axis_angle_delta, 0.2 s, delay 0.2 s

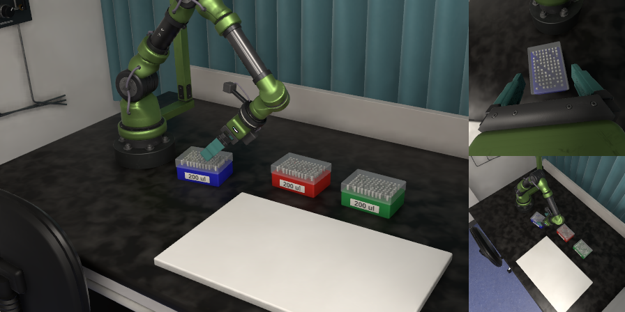R 260 -3 92, -71 -14 -69, -19 98 0, 93. Camera 1152 -1085 729, -55 71 -43, 80 59 -4

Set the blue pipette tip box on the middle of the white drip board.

position: -1.6 -0.5 -2.5; rotation: 0.02 -0.25 0.97 0.2
